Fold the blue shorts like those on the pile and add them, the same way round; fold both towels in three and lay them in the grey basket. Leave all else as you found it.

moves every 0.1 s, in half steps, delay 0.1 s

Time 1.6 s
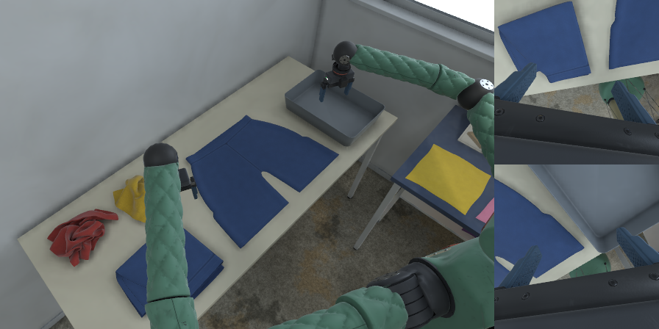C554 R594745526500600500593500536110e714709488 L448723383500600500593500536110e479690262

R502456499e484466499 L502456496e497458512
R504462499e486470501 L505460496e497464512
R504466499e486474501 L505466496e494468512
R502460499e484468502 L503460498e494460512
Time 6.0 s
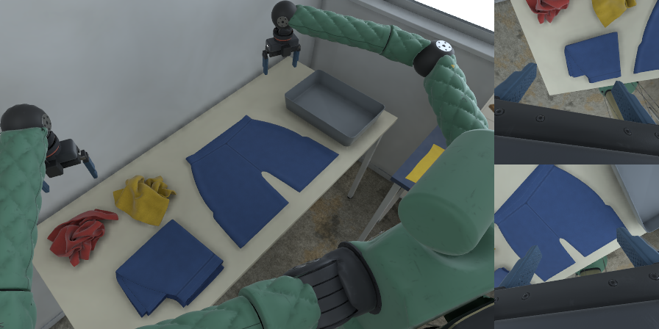C554 R532704518500600500593500536110e655666481 L387682374500600500593500537110e421646253

hold
hold
hold
hold
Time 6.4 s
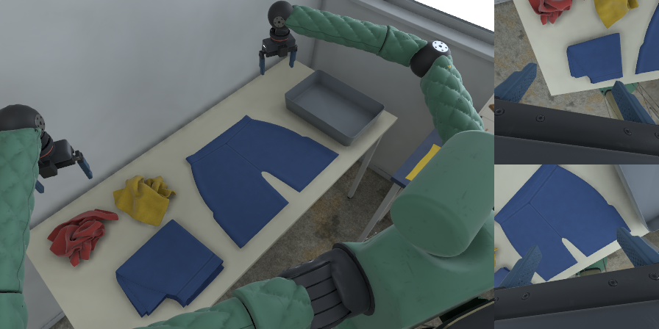C554 R530703517500600500593500536110e652666481 L385681374500600500593500537110e417646252

hold
hold
hold
hold
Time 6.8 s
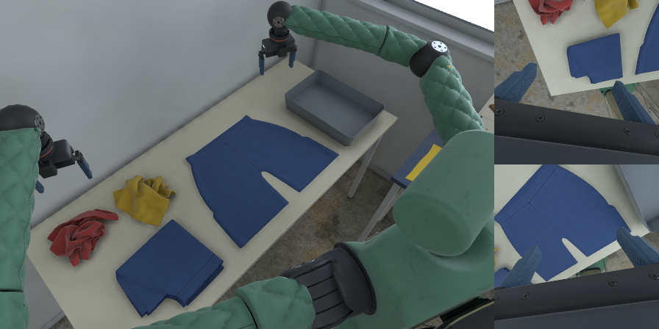C554 R529704517500600500593500536110e650666481 L384682374500600500593500537110e417647252

hold
hold
R523500488500498500497
R544506475500496500492
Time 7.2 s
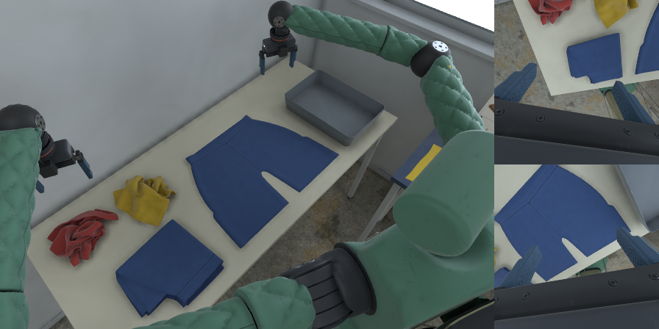C554 R530703517500600500593500537110e651666481 L385681374500600500593500537110e417646252

R567512463500494500500 L504498495
R581518455500492500494
R587524453500492500500e574520495
R586528455498492501495e574520492
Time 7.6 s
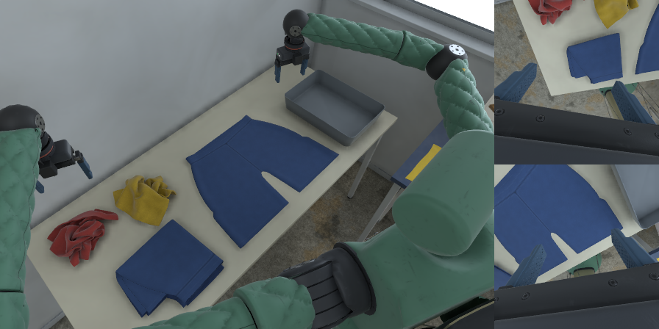C554 R545707509500600501591499541096e665669480 L385681374500600500593500537110e417647252

R579530459498490501500e570524490
R577536460498490501494e566526488
R574540462499492498500e560528487
R569540466499492498495e555526486
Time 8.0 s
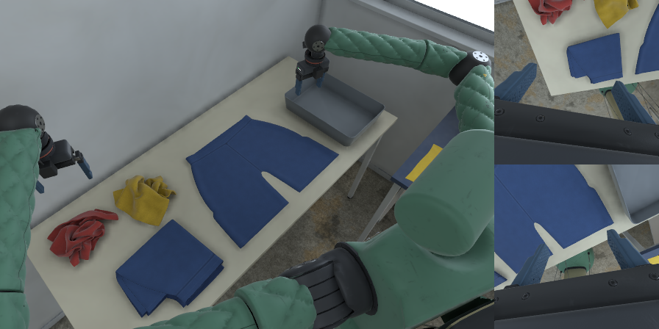C554 R562715500500600500588500547085e684673477 L385682374500600500593500537110e417646252

R566544468500490500500e555522484
R563548471500490500494
R559548476498492501500
R556548478498492501495
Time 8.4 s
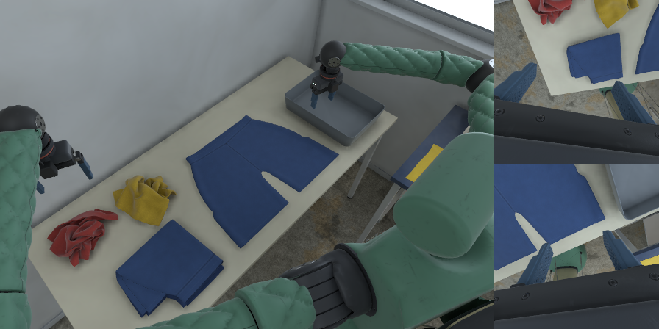C554 R575726493500600501585500553074e698678473 L385682374500600500593500537110e417648252

R553552480500492500500
R547554482500490500494
R542558486500488500500
R542564489499488498495e523522488
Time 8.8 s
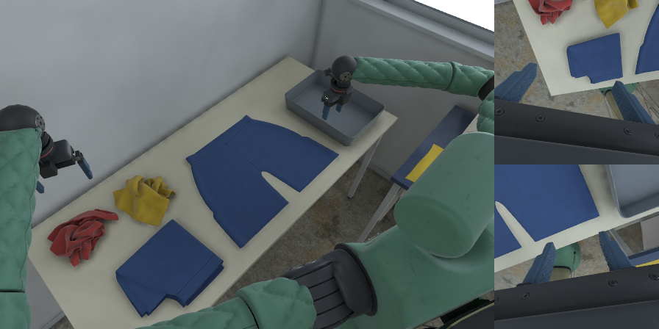C554 R585738490499600500581500559063e710683468 L385681374500600500593500537110e417647253

R540570490500488500500
R537576490500488500495
R534582492500488500500
R529582496500488500497
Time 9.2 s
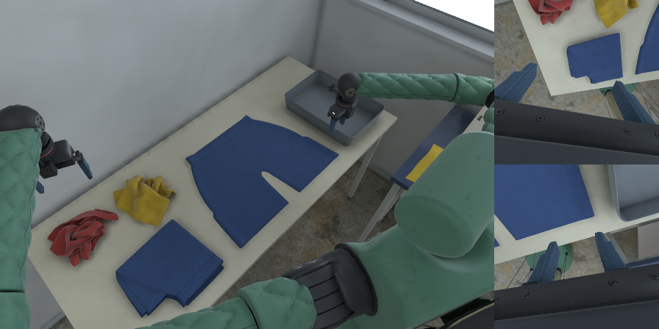C554 R593754488500600500575500566053e717689464 L385682374500600500593500537110e417647253

R523568498500490500500
R517548500500494500500e500518497
R510524500e494506502
hold
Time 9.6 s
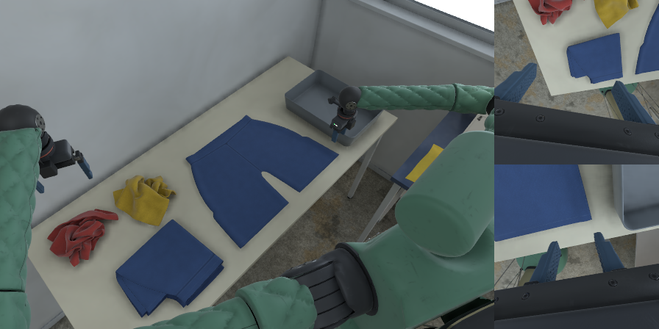C554 R597768487500600500571500571050e720695462 L385681374500600500593500537110e417647253

hold
hold
R502498499
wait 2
R503496498
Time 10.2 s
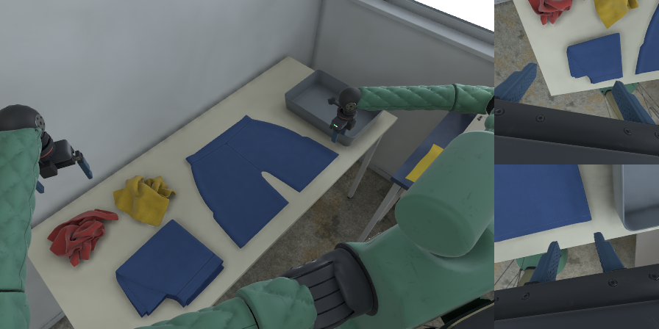C554 R597768487500600500571500571050e720695462 L385682374500600500593500537110e417647253

hold
hold
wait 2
L503498498
L500502497502498499500
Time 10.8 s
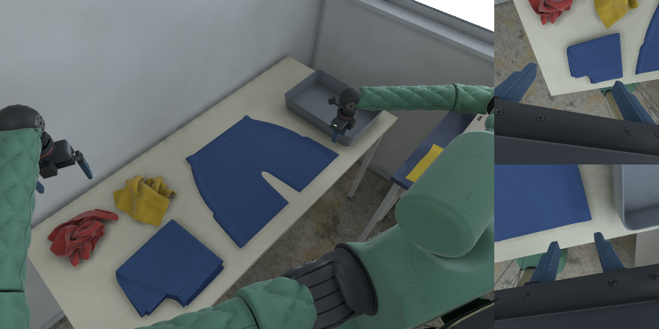C554 R597768487500600500571500571050e720695462 L385682374500600500593500537110e417647253

L499506498
L496508498503496498500
L494512499505494496500e490524510
L493514500505494496500e487534512
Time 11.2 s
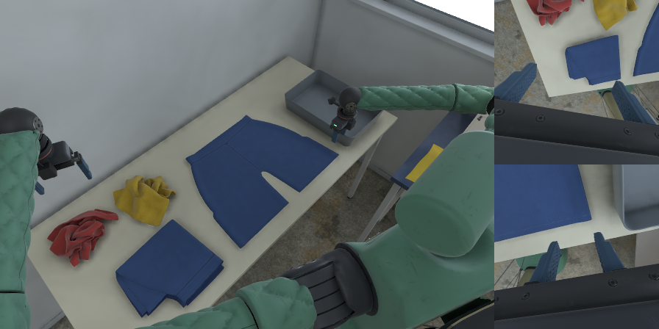C554 R597768487500600500571500571050e720695462 L383684374502600502592497539110e416649253

L492518503505492496500e486534515
L491524504505492496500e486536515
L490528507506492495500e485546516
L490530510508490494500e485552516
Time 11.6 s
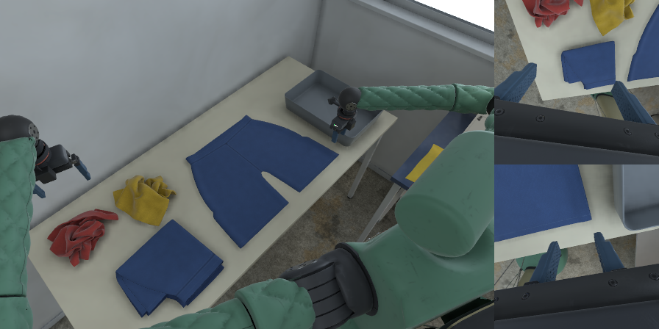C554 R597768487500600500571500571050e720695462 L380689376505600506590493544110e415655253

L488534511507490492500e483562520
L489536516507490492500e480570527
L491542522507488492500e480580530
L492546526508488491500e480590533
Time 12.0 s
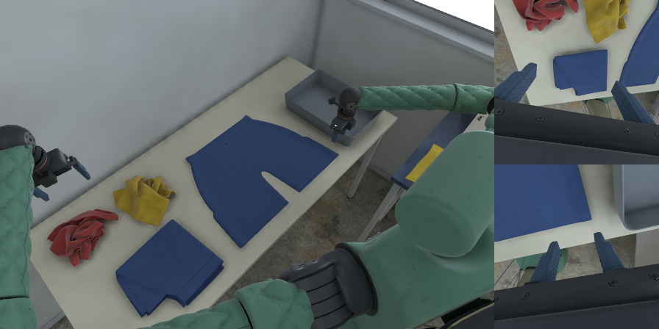C554 R597768487500600500571500571050e720695462 L377697380510599512585485550110e413662255

L494546532508488491500
L498548537507488490500e480608543
L500552543509488488500e483602548
L503552550509488488500e487598552
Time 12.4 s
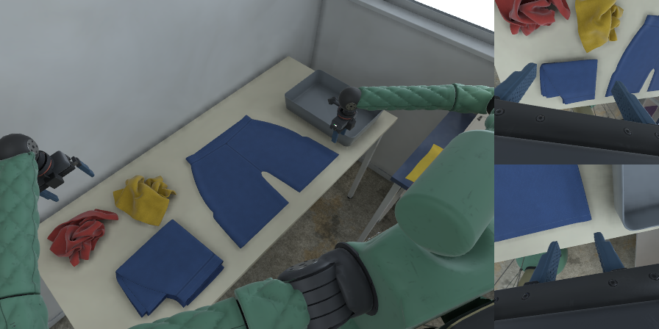C554 R597768487500600500571500571050e720695462 L375708388517597518578476557110e410676260

L508554557507488490500e486598565
L511550564507488490500e490592567
L514550572506488488500e492588576
L520548577506488488500e494580579
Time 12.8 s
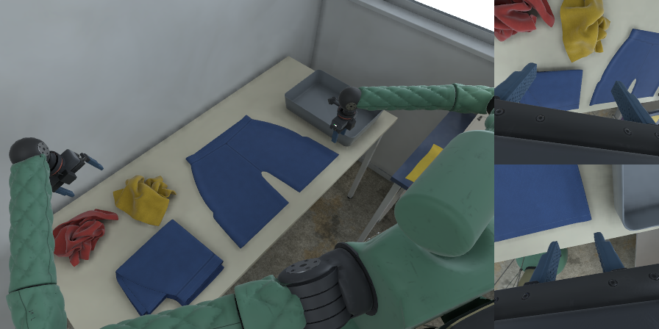C554 R597768487500600500571500571050e720695462 L376720402524594526570465562110e408692270

L527546587506490488500e497576587
L533542590506490488500e500570590
L537540597504492489500e503566595
L545538604504492489500e507562602
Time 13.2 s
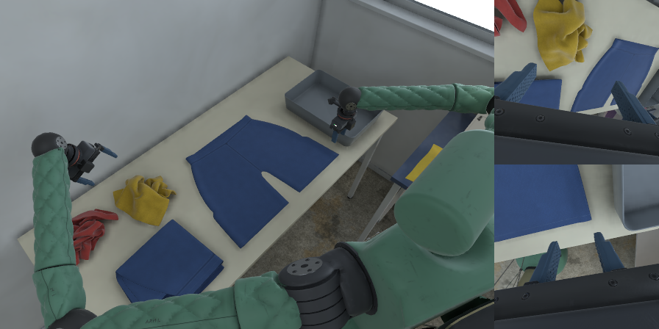C554 R597768487500600500571500571050e720695462 L381731422530590531561457566110e407706285

L550530607504492489500e509552606
L558530611503494490500e513548610
L564528609501496492500e517542612
L573530611498496494500e522538616
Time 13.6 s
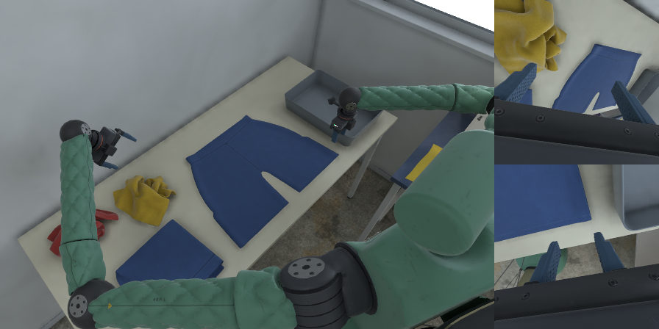C554 R597768487500600500571500571050e720695462 L393739446536587534555451568110e409717306

L580536607494498495500e524528619
L587544603491502494500e529524618
L588544594489504498500e533520618
L593544591488504501500e537518617
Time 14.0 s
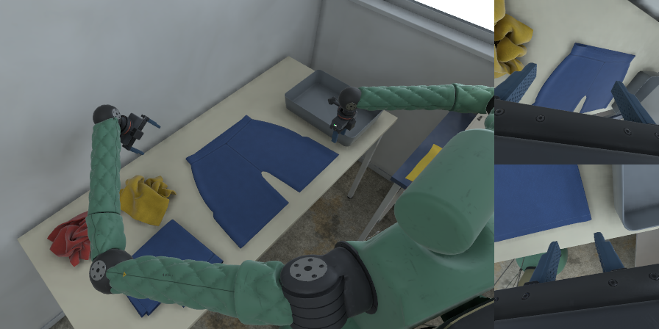C554 R597768487500600500571500571050e720695462 L410749469540587529552452571110e413722328

L599536589488504501500e541510614
L599530586490504503500e543504615
L597524580489504506500e547500612
L597520577490504507500e550496610
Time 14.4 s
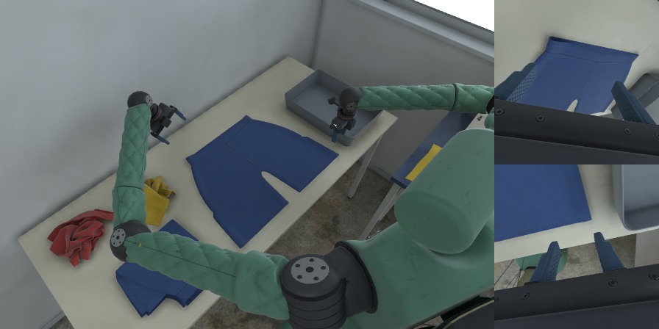C554 R597768487500600500571500571050e720695462 L431757489540590519555460573110e420724350

L599514576492504509500e553490608
L597510570490504510500e556486605
L592506563490504510500e558484601
L587502560493504510500e559482596
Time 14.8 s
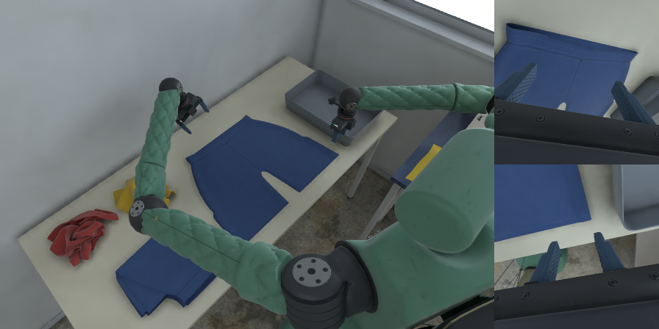C554 R598768487500600500571500571050e720695462 L452761505534593510560470574110e430722370

L584498555494504512500e560478590
L582498549495504514500e561476584
L578494547495504514500e563476581
L571490542495504514500e563478575
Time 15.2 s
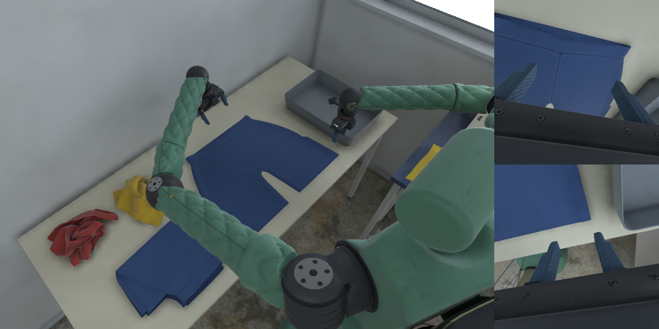C554 R598768488500600500571500571050e721694462 L471762517526597504565479573110e440717387

L565490537497504512500e560476570
L561488534497502512500e559474563
L556488531498502514500e560476560
L553488528500502513500e558480554
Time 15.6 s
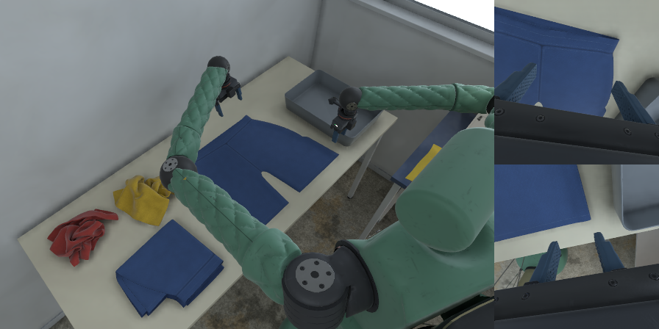C554 R598768488500600500571500571050e720695462 L485760526516599501568488572110e450711399

L548486524500502510500e556480551
L543486520500502510500e553480548
L535488516500500510500e550482543
L532486516500500510500e550484540
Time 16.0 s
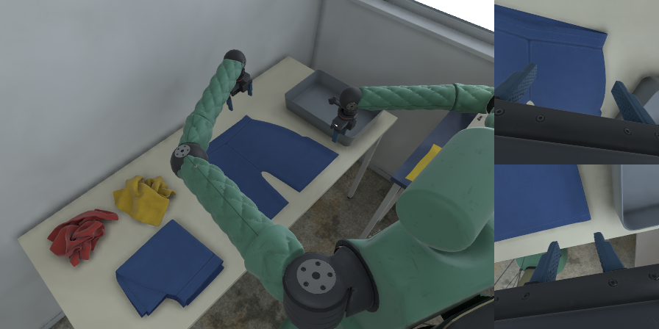C554 R598768488500600500571500571050e720694462 L495758532508600500570495571110e458706407

L527488512500502507500e546490535
L522488509500502507500e542492529
L515490506e538492527
L514492505500500503500e536494525
